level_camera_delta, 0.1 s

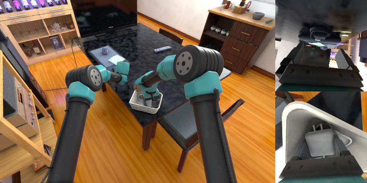R 82 708 597, 3 100 -6, -96 1 -29, 68. L -138 671 896, -21 64 73, -96 0 -28, 94. Camera 753, 0 71 70, 100 0 0

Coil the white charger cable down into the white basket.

R500502500501499499494 L500500500
